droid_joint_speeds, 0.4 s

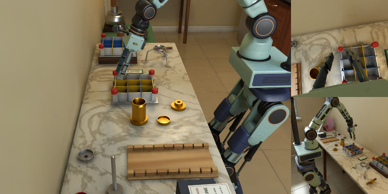R joints 6 34 18 99 -22 27 18, 638 72 159, 38 4 -92, 11 -99 0, 50. Torso joints 387. Base. Camera 611 1157 704, -6 -85 -53, -100 7 1

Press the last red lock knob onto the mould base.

[0.15, -0.48, 0.16, 0.58, 0.03, -0.10, 0.08, 0.64, 0.001, 0.000, 0.000, 0.000]
